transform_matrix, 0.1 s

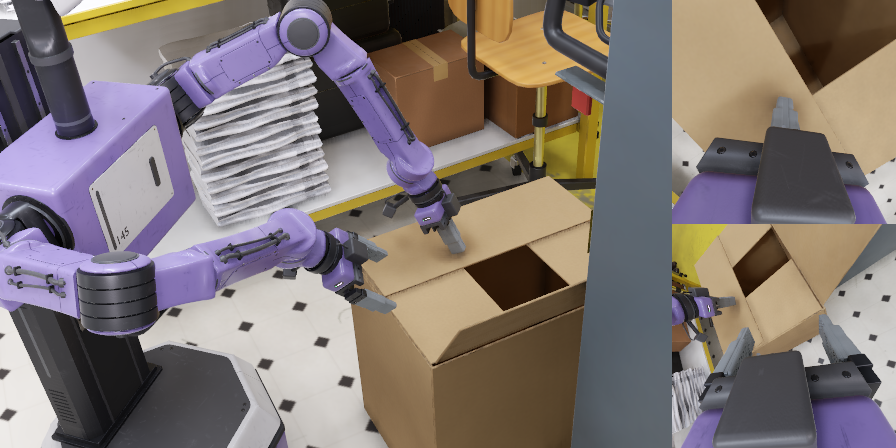R 525 78 674, 51 49 -71, 42 -86 -30, 94. L 575 376 528, 42 1 -91, 2 -100 0, 0. Camera 936 -918 1591, -35 73 -59, 93 36 -11
right matrix: 0.752 0.417 0.511 0.525 0.142 -0.859 0.492 0.078 0.644 -0.297 -0.705 0.674; gripper: 0.094
left matrix: 0.905 0.020 0.425 0.575 0.016 -1.000 0.012 0.376 0.425 -0.003 -0.905 0.528; gripper: 0.000

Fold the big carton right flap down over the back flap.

right matrix: 0.752 0.416 0.510 0.525 0.142 -0.859 0.491 0.079 0.643 -0.297 -0.706 0.674
left matrix: 0.906 0.019 0.424 0.574 0.016 -1.000 0.011 0.376 0.424 -0.003 -0.906 0.533
